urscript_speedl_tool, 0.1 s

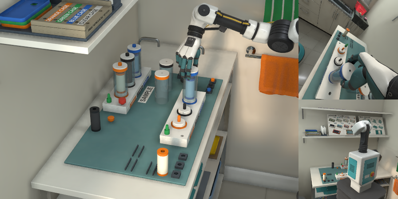R 153 898 1705, 0 100 0, -50 0 -87, 53, tips 15 12 125, 24 80 126, 7 80 126, -10 40 66, -21 39 60. Base. Camera 1889, 0 51 86, 100 1 0

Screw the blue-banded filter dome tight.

speedl(in_tool([0.002, -0.002, -0.004, -0.01, 0.01, 1.55]), a=5)
rq_move(156)
set_thumb([0.000, -0.047, 0.001])
set_index([0.002, 0.077, 0.001])
set_middle([0.001, 0.066, -0.008])
set_ring([0.000, 0.000, 0.000])
set_little([0.000, 0.000, 0.000])
set_base([0.000, 0.000, 0.00])
